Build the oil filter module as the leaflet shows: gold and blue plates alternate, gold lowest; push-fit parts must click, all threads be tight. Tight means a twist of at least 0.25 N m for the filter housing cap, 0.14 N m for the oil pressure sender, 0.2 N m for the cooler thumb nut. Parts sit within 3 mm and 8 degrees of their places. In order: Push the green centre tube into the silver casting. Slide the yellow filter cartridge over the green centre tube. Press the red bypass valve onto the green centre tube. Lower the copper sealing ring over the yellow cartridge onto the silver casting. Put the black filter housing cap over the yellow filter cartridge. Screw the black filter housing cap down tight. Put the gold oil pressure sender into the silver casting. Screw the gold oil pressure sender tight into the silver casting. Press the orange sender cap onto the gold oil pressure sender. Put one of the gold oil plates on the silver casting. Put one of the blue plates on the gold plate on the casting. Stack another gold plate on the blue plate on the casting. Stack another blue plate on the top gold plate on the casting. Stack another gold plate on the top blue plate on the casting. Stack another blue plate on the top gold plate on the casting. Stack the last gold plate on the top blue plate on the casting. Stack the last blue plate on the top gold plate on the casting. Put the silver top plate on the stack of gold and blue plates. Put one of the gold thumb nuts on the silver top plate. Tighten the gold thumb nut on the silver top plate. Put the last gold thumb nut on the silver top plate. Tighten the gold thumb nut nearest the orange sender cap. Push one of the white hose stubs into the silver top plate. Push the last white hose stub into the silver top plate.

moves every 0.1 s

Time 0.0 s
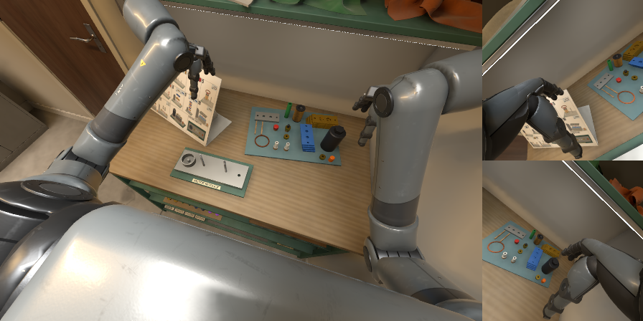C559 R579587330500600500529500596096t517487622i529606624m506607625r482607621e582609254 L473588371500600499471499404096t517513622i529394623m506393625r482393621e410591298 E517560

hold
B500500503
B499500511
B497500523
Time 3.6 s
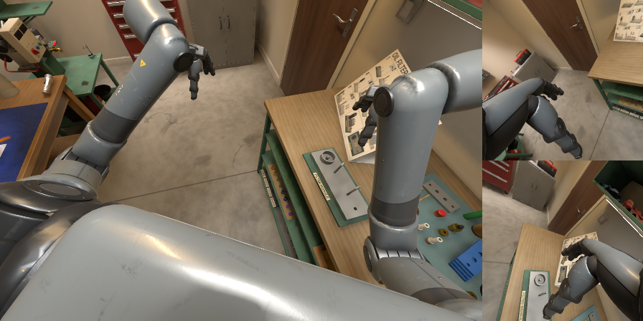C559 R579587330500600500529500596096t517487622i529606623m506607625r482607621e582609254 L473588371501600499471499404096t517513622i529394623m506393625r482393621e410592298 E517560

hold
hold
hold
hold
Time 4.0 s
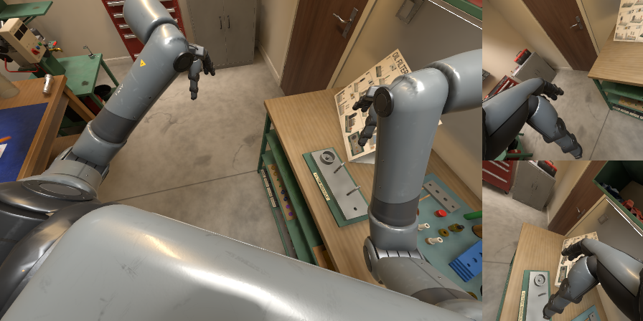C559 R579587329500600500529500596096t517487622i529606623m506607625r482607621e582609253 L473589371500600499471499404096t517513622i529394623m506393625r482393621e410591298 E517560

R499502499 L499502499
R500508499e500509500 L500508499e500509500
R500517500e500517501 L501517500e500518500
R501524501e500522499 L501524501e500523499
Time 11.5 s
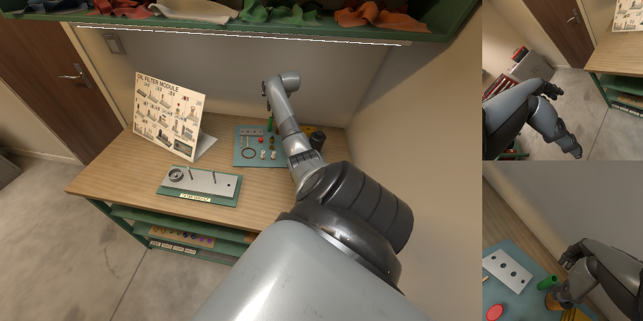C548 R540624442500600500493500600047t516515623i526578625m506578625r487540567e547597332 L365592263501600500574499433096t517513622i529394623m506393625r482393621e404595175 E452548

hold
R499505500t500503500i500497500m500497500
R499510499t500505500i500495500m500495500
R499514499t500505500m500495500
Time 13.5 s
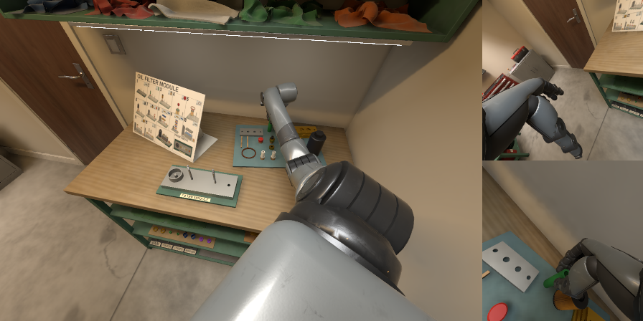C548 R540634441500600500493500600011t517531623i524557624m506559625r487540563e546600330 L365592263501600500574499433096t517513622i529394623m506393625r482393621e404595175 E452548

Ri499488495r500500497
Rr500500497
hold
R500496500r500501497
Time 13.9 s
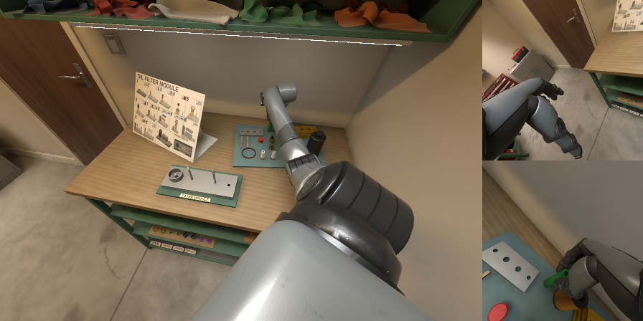C548 R540634441500600500493500600011t517531623i524557624m506559625r487540560e546600330 L365592263501600500574499433096t517513622i529394623m506393625r482393621e404595175 E452548

R500490500
R498484498
R493479494r500501498
R484479486
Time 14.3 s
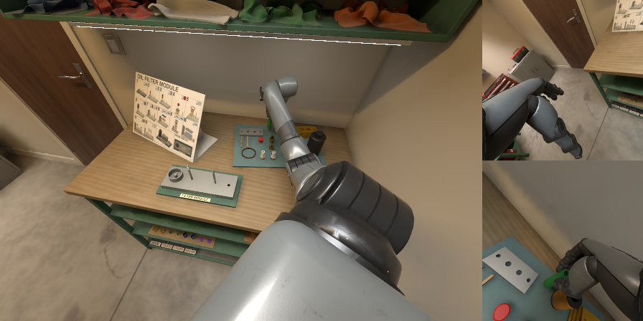C548 R537627440500600500493500600011t517531623i524557624m506559625r487542557e546599330 L365592263501600500574499433096t517513622i529394623m506393625r482393621e404595175 E452548

R472483477
R463488470t503530487i499486494m500484491r500501500
R459491467t504534485i499484493m500482490
R458493466t504537482i499482492m500480489
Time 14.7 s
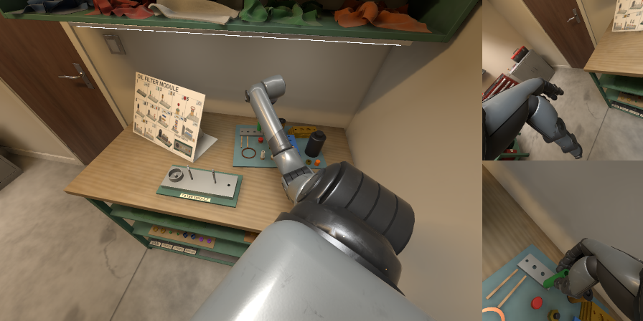C548 R522622427500600501493499600010t517531623i524557624m506559625r486543557e544606323 L365592263501600500574499433096t517513622i529394623m506393625r482393621e404595175 E452548

R458494466
R458495466m500480488
R458495466
R458495467
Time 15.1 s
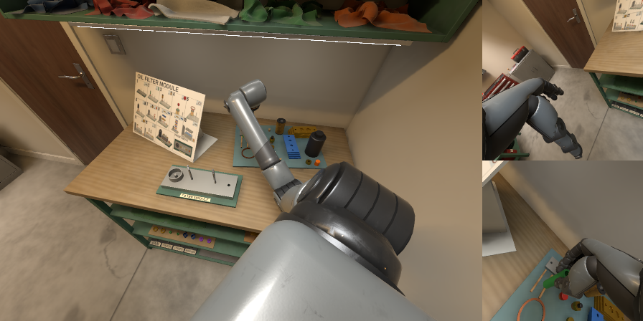C548 R504620413500600500493500600009t516532623i524556624m506559625r486543557e538612316 L365592263501600500574499433096t517513622i529394623m506393625r482393621e404595175 E452548

R457495467
R457494466e486506490
R458494466
R459495467
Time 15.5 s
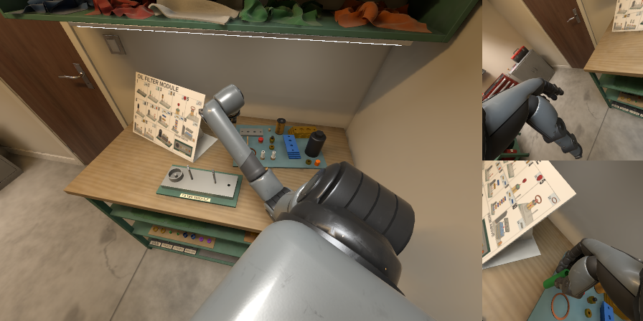C548 R485617398500600500493500600009t516532622i524556624m506559625r486543557e532615311 L365592263501600500574499433096t517513622i529394623m506393625r482393621e404595175 E452548

R458495466
R458495466
R458494467
R458494467e481499495
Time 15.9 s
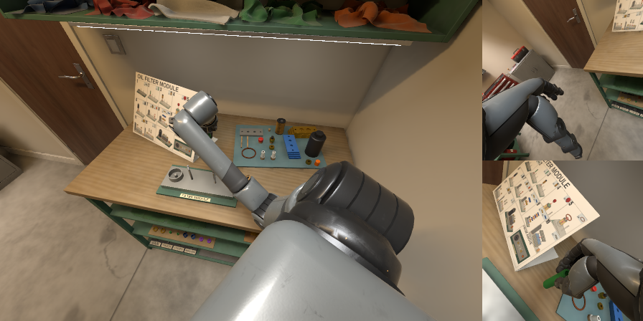C548 R467615383500600500493500600009t516532622i524556624m506559625r486543557e523617307 L365592263501600500574499433096t517513622i529394623m506393625r482393621e404595175 E452548

R459495467e488497502
R459496466e488496504
R459496467e487494507
R460497469e485493505
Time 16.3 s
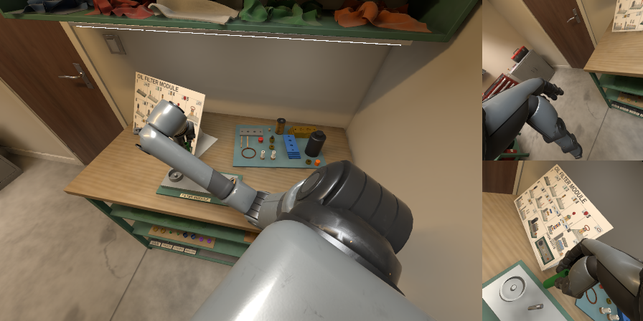C548 R449613369500600501493499600009t516532622i524556624m506559625r486543557e517615308 L365592263501600500574499433096t517513622i529394623m506393625r482393621e404595175 E452548

R464499471e486493505
R472504477e491495505
R483509485e496499501
R491509493i499484492m500478487
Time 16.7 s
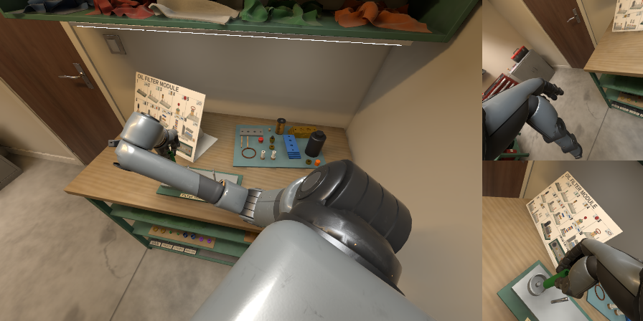C548 R438615360500600500493500600009t516532622i524556624m506559625r486543557e513613310 L365592263501600500574499433096t517513622i529394623m506393625r482393621e404595175 E452548

R497505498t505533484i499485493m500479488
R500502500t504527489i499489495m500483490r500500499
Rt504525490i499490496m500484491
hold
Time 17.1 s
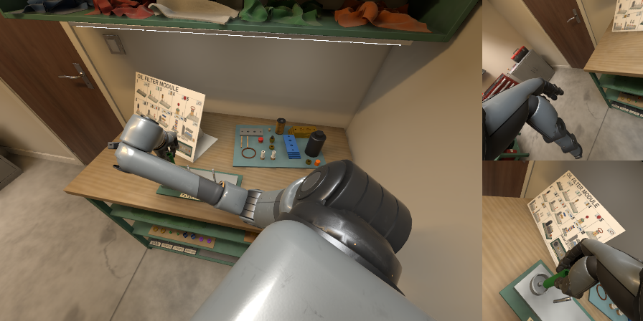C548 R438616360500600500493500600010t517532623i524557624m506559624r486543556e513613309 L365592263501600500574499433096t517513622i529394623m506393625r482393621e404595175 E452548

Rt503525490
hold
R498504500501500499500
R495510501502500497500
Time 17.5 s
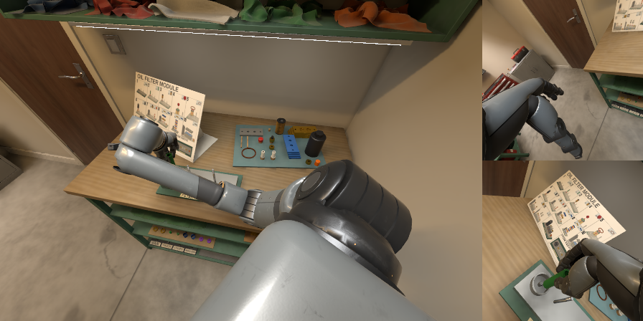C548 R437618360501600501493499600010t517532623i524557624m506559624r486543556e513613309 L365592263501600500574499433096t517513622i529394623m506393625r482393621e404595175 E452548

R493512502502500497500
R494510502502500498500
R497506501501500498500
hold
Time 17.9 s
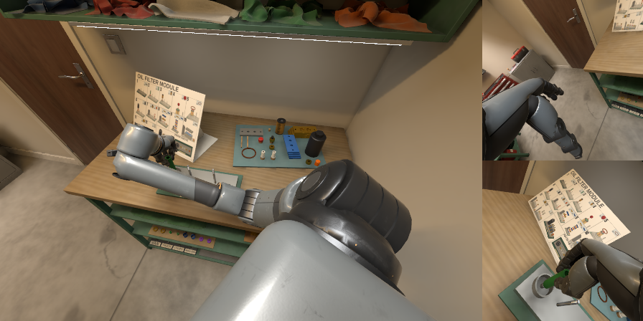C548 R436621361505600503493497600010t517532623i524557624m506559624r486543556e512613309 L365592263501600500574499433096t517513622i529394623m506393625r482393621e404595175 E452548

R500500500
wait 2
R500504500
R500509500
R500510500
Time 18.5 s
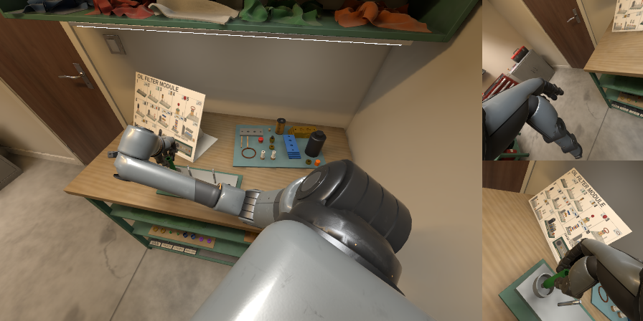C548 R435623361505600503493497600010t517532623i524557624m506559624r486543556e513613309 L365592263501600500574499433096t517513622i529394623m506393625r482393621e404595175 E452548

R500509500
R500508500
R500507500
R500506500
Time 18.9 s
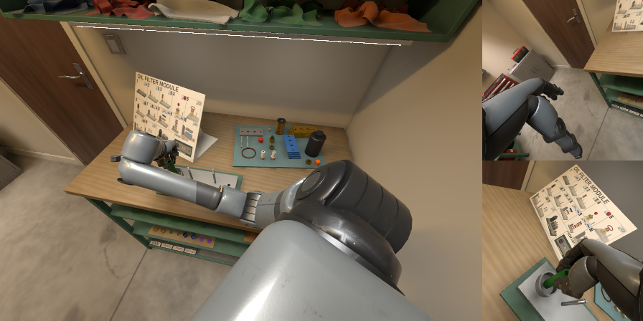C548 R435627361505600503493497600010t517532623i524557624m506559624r486543556e514614308 L365592263501600500574499433096t517513622i529394623m506393625r482393621e404595175 E452548

R500505500
R501503500
hold
hold
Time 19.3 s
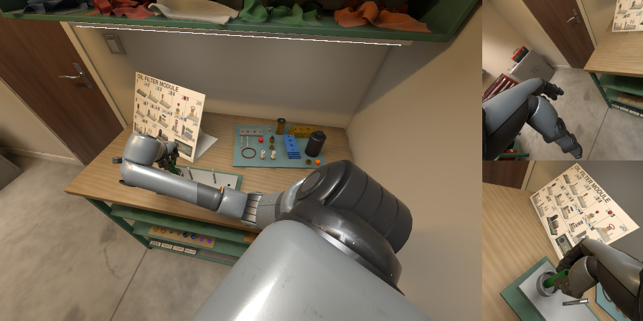C548 R435628361505600503493497600010t517532623i524557624m506559624r486543556e514614308 L365592263501600500574499433096t517513622i529394623m506393625r482393621e404595175 E452548

hold
R500504500t501525490m500483491r500500501
R500508500
R500510500500500500500t502527489i499488495
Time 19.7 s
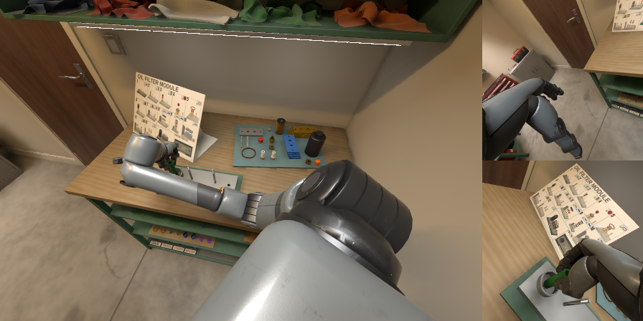C548 R435629362504600504493497600010t516532622i524557624m506559624r486543556e514614308 L365592263501600500574499433096t517513622i529394623m506393625r482393621e404595176 E452548

R500513500t503530487i499486494m500481489
R500514501t504534484i499485493m500479488
R500513501t506536482i499483492m500480490
R500513500
R500512500
